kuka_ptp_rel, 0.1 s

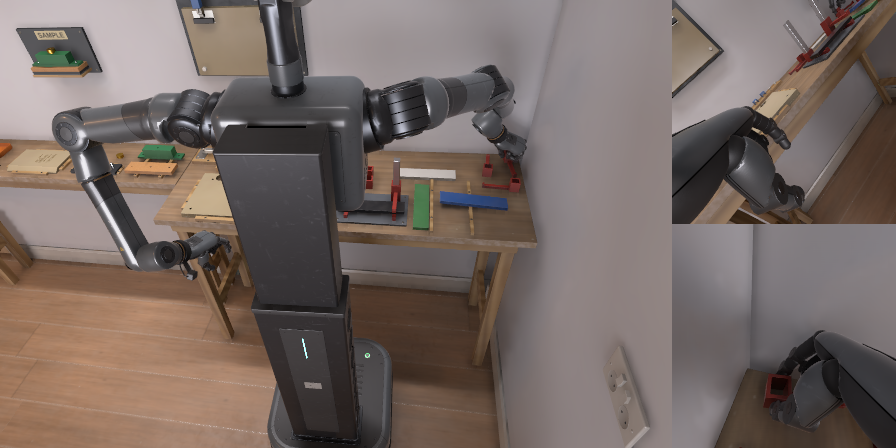R joints 63 58 -113 39 -102 41 -48, 609 -595 837, 40 -4 -92, -22 -97 -5, 12, tips 14 25 123, 25 64 124, 6 44 68, -13 41 60. L joints 13 89 -122 109 -99 -69 149, 103 303 823, 30 -7 -95, -86 41 -30, 32, tips 17 -13 123, 26 -79 125, 6 -44 75, -13 -40 67. Torso joints 754. Base. Camera -735 -212 1772, 72 13 -68, 11 -99 -7

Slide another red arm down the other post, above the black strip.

R: PTP_REL {A1 3.39, A2 2.67, A3 -1.60, A4 7.14, A5 -2.96, A6 2.57, A7 4.92}
R: GRIP(0.2)
